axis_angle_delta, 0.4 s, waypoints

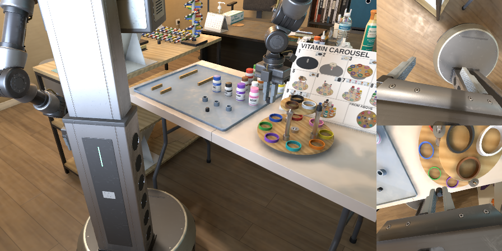R 87 -545 886, 0 0 -100, -59 -81 0, 17. L 95 248 584, 8 -3 -100, -13 -99 2, 110. Base. Camera -934 -457 1373, 84 17 -51, 18 -98 -3

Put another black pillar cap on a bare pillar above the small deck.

right position: -5.0 -6.3 1.6; rotation: -0.03 0.02 1.00 11.5; gripper: 0.7
left position: 0.0 0.0 0.0; rotation: 0.78 -0.57 0.26 0.5
base: 0.0 0.0 0.0
